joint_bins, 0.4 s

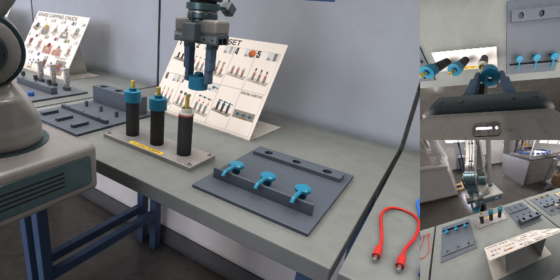R joints 25 10 0 121 -1 49 -24, 416 -167 196, 0 -1 -100, -2 -100 1, 42. Torso joints 562. Base. Camera -199 -610 339, 78 51 -36, 57 -82 8

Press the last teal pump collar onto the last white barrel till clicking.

123 126 131 136 127 122 136 70 128 128 128 128
